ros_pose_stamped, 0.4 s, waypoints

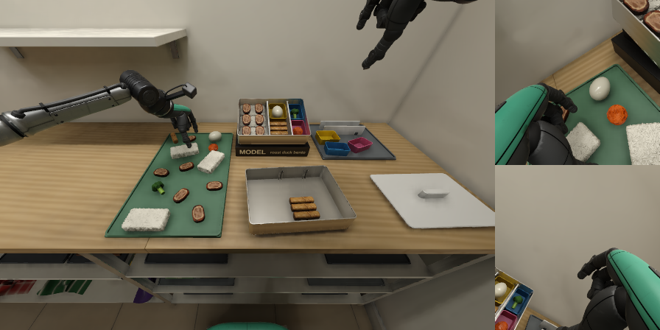R 528 -218 364, 58 0 -81, 81 -1 58, 48, tips 15 4 125, 15 90 125, 6 43 74, -10 40 66, -22 39 59. L 644 186 88, 0 -16 -99, -100 3 0, 51, tips 16 -2 124, 15 -92 125, 6 -44 74, -9 -40 66, -22 -39 60. Base. Head 0 34. Camera 153 0 401, 74 -1 -67, -1 -100 0
right_pose: {position: {x: 0.5280, y: -0.2178, z: 0.3639}, orientation: {x: 0.676, y: 0.670, z: 0.217, w: 0.215}}
right_gripper: {position: 0.0479}
right_thumb: {thumb_x: 0.0152, thumb_y: 0.0037, thumb_z: 0.1246}
right_index: {index_x: 0.0148, index_y: 0.0898, index_z: 0.1254}
right_middle: {middle_x: 0.0061, middle_y: 0.0433, middle_z: 0.0739}
right_ring: {ring_x: -0.0097, ring_y: 0.0402, ring_z: 0.0662}
right_little: {little_x: -0.0217, little_y: 0.0390, little_z: 0.0594}
left_pose: {position: {x: 0.6441, y: 0.1861, z: 0.0877}, orientation: {x: 0.695, y: -0.715, z: 0.056, w: 0.056}}
left_gripper: {position: 0.0510}
left_thumb: {thumb_x: 0.0155, thumb_y: -0.0018, thumb_z: 0.1245}
left_index: {index_x: 0.0152, index_y: -0.0921, index_z: 0.1255}
left_middle: {middle_x: 0.0063, middle_y: -0.0436, middle_z: 0.0742}
left_ring: {ring_x: -0.0094, ring_y: -0.0401, ring_z: 0.0656}
left_little: {little_x: -0.0215, little_y: -0.0387, little_z: 0.0596}
base: {forward: 0.0000, left: 0.0000, turn_left: 0.000}
head: {pan: -0.006, tilt: 0.591}

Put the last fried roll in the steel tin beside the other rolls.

right_pose: {position: {x: 0.5269, y: -0.2173, z: 0.3631}, orientation: {x: 0.675, y: 0.671, z: 0.219, w: 0.216}}
right_gripper: {position: 0.0482}
right_thumb: {thumb_x: 0.0152, thumb_y: 0.0034, thumb_z: 0.1245}
right_index: {index_x: 0.0148, index_y: 0.0891, index_z: 0.1254}
right_middle: {middle_x: 0.0061, middle_y: 0.0433, middle_z: 0.0732}
right_ring: {ring_x: -0.0097, ring_y: 0.0403, ring_z: 0.0655}
right_little: {little_x: -0.0215, little_y: 0.0389, little_z: 0.0594}
left_pose: {position: {x: 0.7146, y: 0.2656, z: 0.0877}, orientation: {x: 0.813, y: -0.575, z: 0.080, w: 0.056}}
left_gripper: {position: 0.0509}
left_thumb: {thumb_x: 0.0155, thumb_y: -0.0015, thumb_z: 0.1245}
left_middle: {middle_x: 0.0063, middle_y: -0.0436, middle_z: 0.0743}
left_ring: {ring_x: -0.0095, ring_y: -0.0402, ring_z: 0.0649}
left_little: {little_x: -0.0214, little_y: -0.0386, little_z: 0.0596}
base: {forward: 0.0003, left: 0.0001, turn_left: 0.000}
head: {pan: 0.008, tilt: 0.577}
